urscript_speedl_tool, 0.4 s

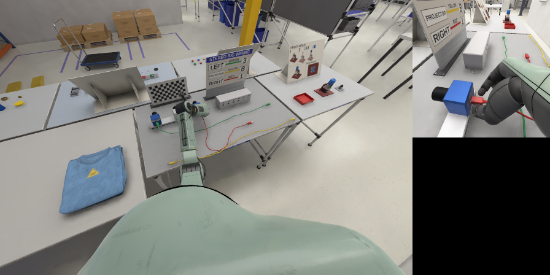R -46 678 719, -18 83 53, 96 3 28, 13, tips 18 35 148, 20 78 150, 8 54 79, -13 50 71. Base. Head -20 54. Camera 748, 0 81 59, 100 0 0

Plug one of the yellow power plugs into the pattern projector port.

speedl(in_tool([-0.029, -0.016, -0.067, 0.00, 0.00, -0.01]), a=5)
rq_move(223)
set_thumb([0.003, 0.004, 0.002])
set_index([0.001, -0.003, 0.002])
set_middle([0.000, -0.004, 0.018])
set_ring([0.000, -0.002, 0.014])
set_base([-0.001, 0.000, -0.002])
set_head([0.00, 0.00])
